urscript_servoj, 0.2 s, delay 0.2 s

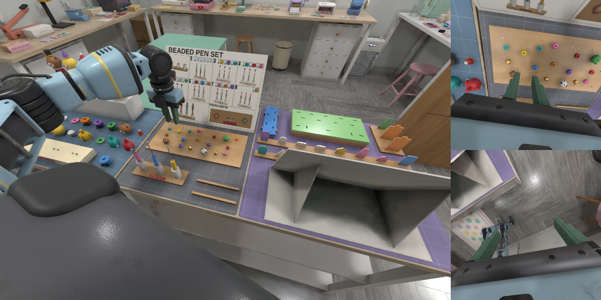R joints 25 116 19 103 120 -99 20, 390 -467 352, 0 0 -100, 0 -100 0, 110. L joints 103 62 -76 80 84 -91 25, 542 471 99, -1 -1 -100, 15 -99 1, 25. Torso joints 401. Base. Head 30 48. Camera 184 39 514, 58 33 -74, 50 -87 0
servoj([0.4412, 2.0255, 0.3359, 1.7952, 2.0870, -1.7316, 0.3525]) # right
rq_move(0) # right
servoj([1.8024, 1.0908, -1.3207, 1.3975, 1.4699, -1.5878, 0.4444]) # left
rq_move(197) # left
set_torso([0.401])
set_base([0.000, 0.000, 0.0000])
set_head([0.5213, 0.8391])

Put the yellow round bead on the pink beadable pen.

servoj([0.4433, 2.0240, 0.3350, 1.7959, 2.0866, -1.7328, 0.3527]) # right
servoj([1.7337, 0.9767, -1.3291, 1.1467, 1.4234, -1.4895, 0.4225]) # left
set_base([0.000, 0.000, 0.0001])
set_head([0.5188, 0.8386])
